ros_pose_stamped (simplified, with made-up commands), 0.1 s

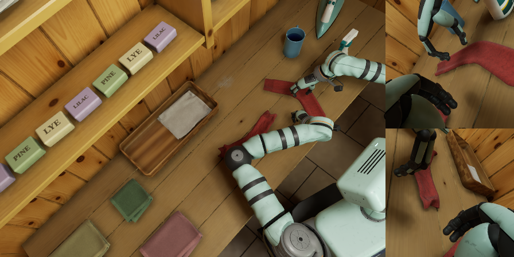R 561 -163 929, -1 0 -100, 43 90 0, 36, tips 13 15 104, 18 64 105, 3 64 105. L 450 -73 931, 0 1 -100, -99 17 0, 29, tips 13 -19 104, 18 -60 105, 3 -61 105. Base. Camera 158 410 2059, 40 -9 -91, -46 -88 -12
right_pose: {position: {x: 0.5612, y: -0.1631, z: 0.9294}, orientation: {x: -0.218, y: -0.976, z: 0.000, w: 0.005}}
right_gripper: {position: 0.0363}
right_thumb: {thumb_x: 0.0126, thumb_y: 0.0149, thumb_z: 0.1045}
right_index: {index_x: 0.0180, index_y: 0.0637, index_z: 0.1052}
right_middle: {middle_x: 0.0033, middle_y: 0.0639, middle_z: 0.1050}
left_pose: {position: {x: 0.4503, y: -0.0734, z: 0.9305}, orientation: {x: -0.643, y: 0.766, z: 0.002, w: 0.001}}
left_gripper: {position: 0.0295}
left_thumb: {thumb_x: 0.0127, thumb_y: -0.0186, thumb_z: 0.1042}
left_index: {index_x: 0.0176, index_y: -0.0604, index_z: 0.1053}
left_middle: {middle_x: 0.0032, middle_y: -0.0610, middle_z: 0.1053}
base: {forward: 0.0000, left: 0.0000, turn_left: 0.000}

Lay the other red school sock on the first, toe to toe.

right_pose: {position: {x: 0.6072, y: -0.1461, z: 0.9246}, orientation: {x: -0.269, y: -0.963, z: 0.001, w: -0.001}}
right_gripper: {position: 0.0360}
right_thumb: {thumb_x: 0.0128, thumb_y: 0.0154, thumb_z: 0.1044}
right_index: {index_x: 0.0180, index_y: 0.0635, index_z: 0.1051}
right_middle: {middle_x: 0.0033, middle_y: 0.0638, middle_z: 0.1051}
left_pose: {position: {x: 0.4548, y: -0.1123, z: 0.9258}, orientation: {x: -0.623, y: 0.782, z: -0.001, w: 0.000}}
left_gripper: {position: 0.0311}
left_thumb: {thumb_x: 0.0128, thumb_y: -0.0173, thumb_z: 0.1042}
left_index: {index_x: 0.0176, index_y: -0.0608, index_z: 0.1054}
left_middle: {middle_x: 0.0032, middle_y: -0.0613, middle_z: 0.1054}
base: {forward: -0.0002, left: 0.0000, turn_left: -0.001}
